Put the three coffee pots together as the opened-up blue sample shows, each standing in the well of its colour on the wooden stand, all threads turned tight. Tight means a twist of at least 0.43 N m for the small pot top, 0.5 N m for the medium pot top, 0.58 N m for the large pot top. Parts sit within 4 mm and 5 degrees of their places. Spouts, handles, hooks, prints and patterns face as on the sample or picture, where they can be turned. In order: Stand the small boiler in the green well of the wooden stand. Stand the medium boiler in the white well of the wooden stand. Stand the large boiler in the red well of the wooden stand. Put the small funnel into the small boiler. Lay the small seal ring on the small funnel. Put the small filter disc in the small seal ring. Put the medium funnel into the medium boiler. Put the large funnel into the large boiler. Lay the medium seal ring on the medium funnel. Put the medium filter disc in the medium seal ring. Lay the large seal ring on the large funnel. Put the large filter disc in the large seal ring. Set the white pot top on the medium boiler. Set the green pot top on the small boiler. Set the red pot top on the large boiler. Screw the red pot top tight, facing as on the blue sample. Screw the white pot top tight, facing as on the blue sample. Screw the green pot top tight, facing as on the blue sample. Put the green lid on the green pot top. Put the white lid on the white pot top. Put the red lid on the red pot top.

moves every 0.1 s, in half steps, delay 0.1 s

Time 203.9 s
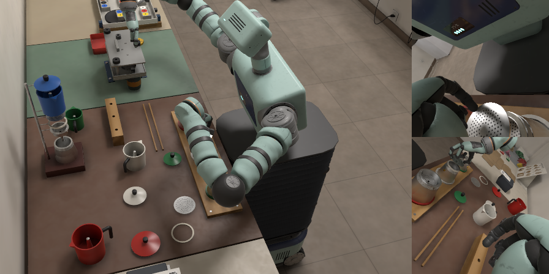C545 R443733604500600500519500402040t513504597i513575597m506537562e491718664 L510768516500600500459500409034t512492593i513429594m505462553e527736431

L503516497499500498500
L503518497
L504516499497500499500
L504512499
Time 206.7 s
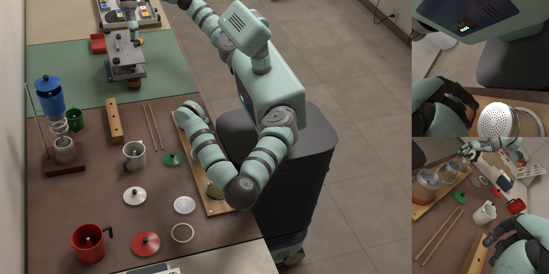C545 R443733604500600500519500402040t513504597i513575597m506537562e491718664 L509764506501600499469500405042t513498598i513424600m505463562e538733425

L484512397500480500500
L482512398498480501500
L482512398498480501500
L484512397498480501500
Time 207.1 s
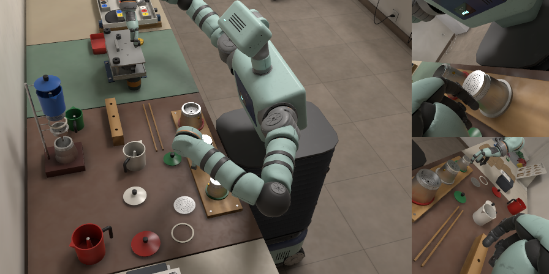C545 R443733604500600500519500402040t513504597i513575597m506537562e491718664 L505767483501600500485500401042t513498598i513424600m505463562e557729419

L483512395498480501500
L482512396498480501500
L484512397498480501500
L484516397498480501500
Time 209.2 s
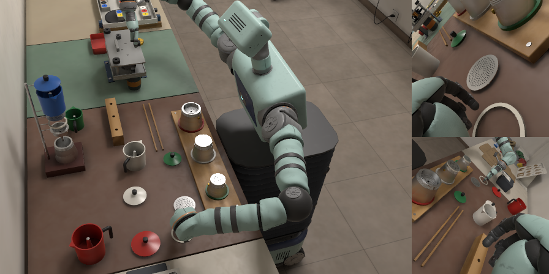C545 R443733604500600500519500402040t513504597i513575597m506537562e491718664 L495793435500600500528500404042t513498598i513424600m505463562e569731418

L503498501
hold
hold
L502500499
L502504499
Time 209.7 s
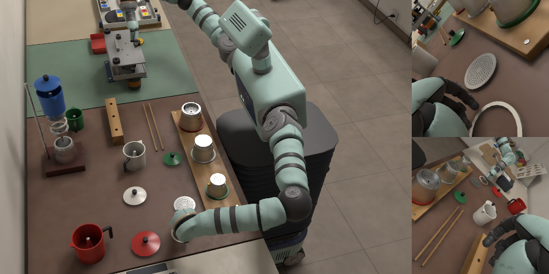C545 R443733604500600500519500402040t513504597i513575597m506537562e491718664 L495794436500600500528500404042t513498598i513424600m505463562e569731418

L503506501
L503506501
L503504501
hold
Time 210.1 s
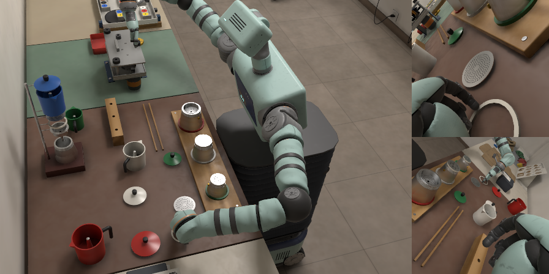C545 R443733604500600500519500402040t513504597i513575597m506537562e491718664 L495795435500600500528500404042t513498598i513424600m505463562e569732418

hold
Lt500494494i500505494
hold
Li500505494
Lt499499502i500505502
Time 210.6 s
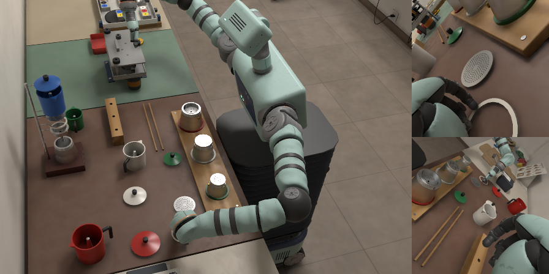C545 R443733604500600500519500402040t513504597i513575597m506537562e491718664 L496796435500600500528500404039t513495595i512423595m505463562e569732418

Lt499496503i501509503m500500499
Lt499493502i501512502m500500497
Lt500491501
Lt501490500i501510499m500500497
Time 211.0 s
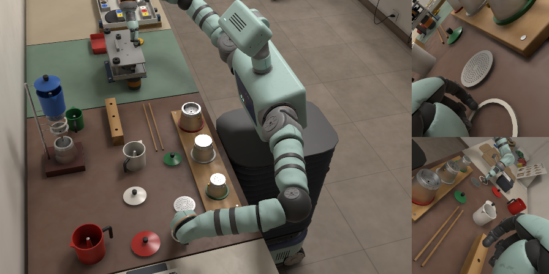C545 R443733604500600500519500402040t513504597i513575597m506537562e491718664 L496796435500600500528500404039t512496596i512425597m505463561e569732418

Lm500500497
hold
hold
Lm500500497
L502498499
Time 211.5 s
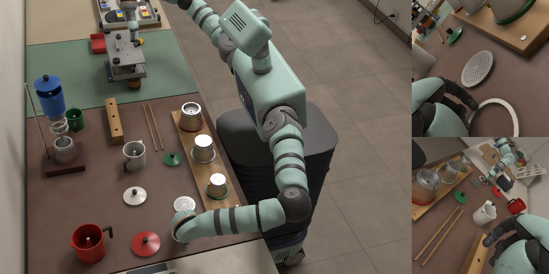C545 R443733604500600500519500402040t513504597i513575597m506537562e491718664 L495796435500600500528500404039t513496597i513425597m505463557e569732418

L502494499
L503490501m500499498
L503486501
L503476501
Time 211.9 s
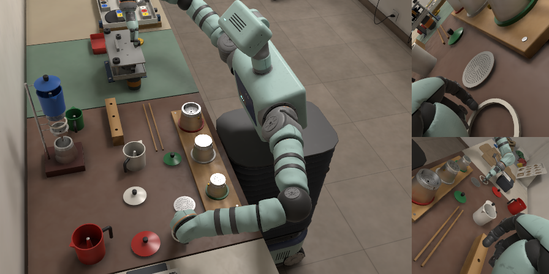C545 R443733604500600500519500402040t513504597i513575597m506537562e491718664 L496795435500600500528500404040t513496597i513425597m505463554e569732418

L503460501500504500500
L501442502500506500500
L500424504500506500500
L503422525500508500500
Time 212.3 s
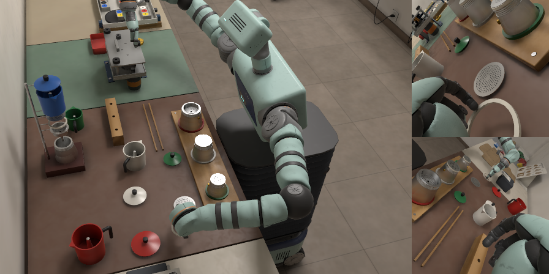C545 R443733604500600500519500402040t513504597i513575597m506537562e491718664 L495785435500600500525500403040t513496597i513425597m505462553e570729418

L505430558500508500500
L504448584500506500500
L504472599500506500500
L503486608502508499500
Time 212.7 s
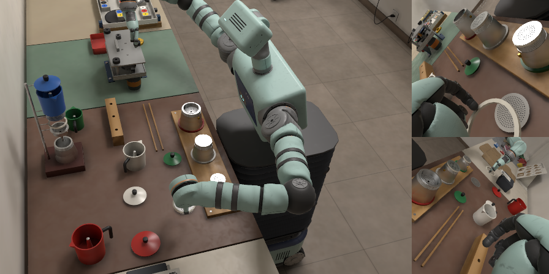C545 R443733604500600500519500402040t513504597i513575597m506537562e491718664 L496772449500600499520499402040t513496597i513425597m505462553e570724419

L504490610502508499500
L503490608503506501500
L503490608503506501500
L504490610503508501500
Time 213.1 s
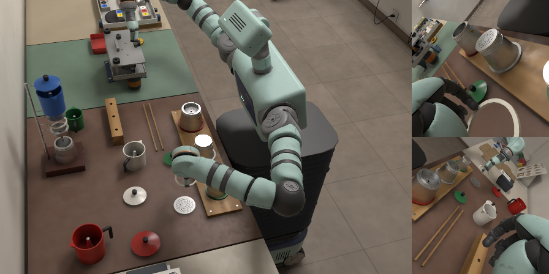C545 R443733604500600500519500402040t513504597i513575597m506537562e491718664 L497770473500600499515499401040t513496597i513425597m505462553e564727419

L504490610503508501500e427520511
L504490610502506499500
L504490610502506499500
L504490610503508501500
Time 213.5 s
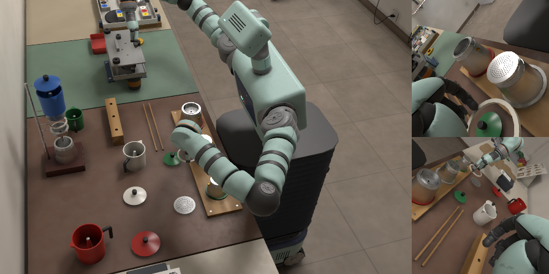C545 R443733604500600500519500402040t513504597i513575597m506537562e491718664 L497768497500600499509499400040t513496597i513425597m505462553e549731421

L506490611503508501500
L505490609503506501500
L504490610503506501500
L504490610502508499500
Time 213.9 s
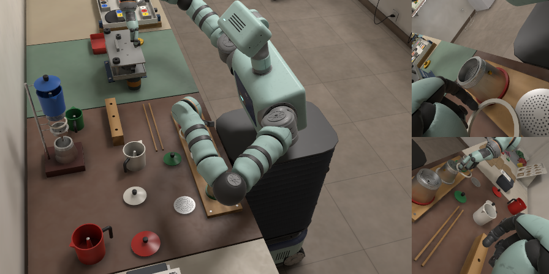C545 R443733604500600500519500402040t513504597i513575597m506537562e491718664 L498766521500600499504499400040t513496597i513425597m505462553e528734431

L505490609502508499500
L506490605503506501500
L505490597503506501500
L505494580503508501500
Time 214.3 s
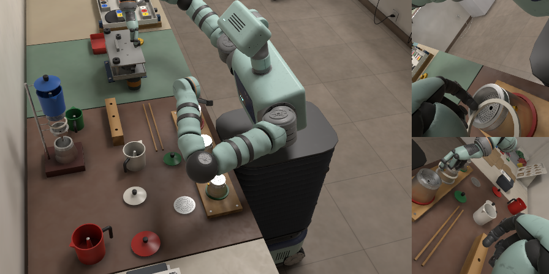C545 R443733604500600500519500402040t513504597i513575597m506537562e491718664 L498765544500600499498499400040t513496597i513425597m505462553e509733449

L504498561503508501500
L504498539
L502498516
hold
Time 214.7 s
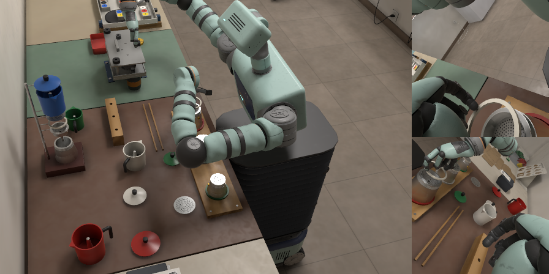C545 R443733604500600500519500402040t513504597i513575597m506537562e491718664 L499764556500600499494499400040t513496597i513425597m505462553e502732461

L504498499
L504498499
L503504501496500501500
L501514502490500502500
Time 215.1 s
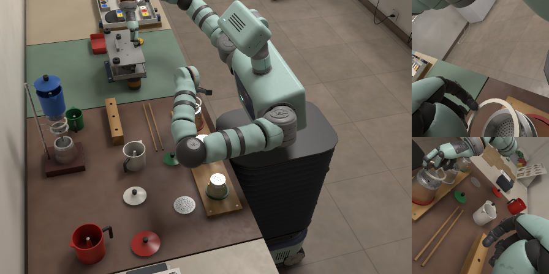C545 R443733604500600500519500402040t513504597i513575597m506537562e491718664 L499765556500600499494499400040t513496597i513425597m505462553e501732462

L501518504485500501500
L501518504485500499500
L501514502487500501500
L503508501
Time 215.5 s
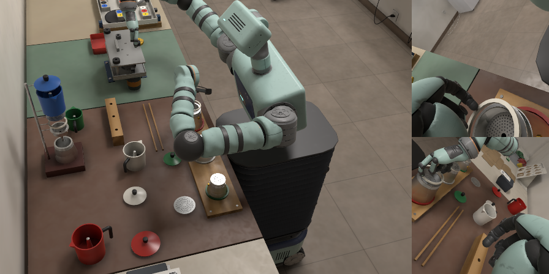C545 R443733604500600500519500402040t513504597i513575597m506537562e491718664 L498769557500599489494489401040t513496597i513425597m505462553e500730466

L504504499
L502500495
L502498493
L502498493503500501500
